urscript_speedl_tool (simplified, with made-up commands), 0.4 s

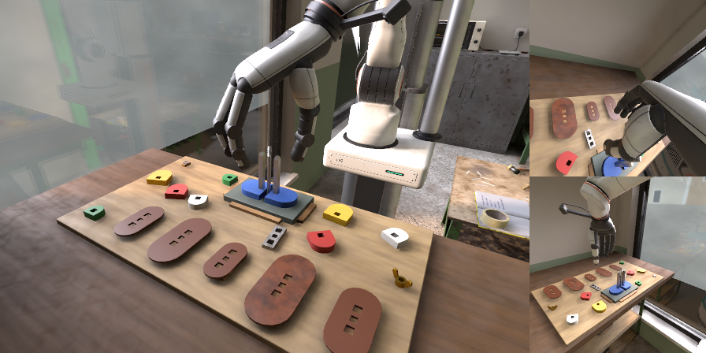R 12 201 459, 0 100 0, -97 0 -23, 67, tips 21 22 177, 30 111 178, 6 111 178, -18 111 173, -39 114 155. Base. Camera 380, 1 47 88, 100 -1 0

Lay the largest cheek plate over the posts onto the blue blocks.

speedl(in_tool([0.177, 0.017, 0.096, -0.02, 0.00, 1.05]), a=5)
rq_move(129)
set_thumb([0.000, 0.000, 0.000])
set_index([0.000, 0.000, 0.000])
set_middle([0.000, 0.000, 0.000])
set_ring([0.000, 0.000, 0.000])
set_little([0.000, 0.000, 0.000])
set_base([0.000, 0.000, 0.000])
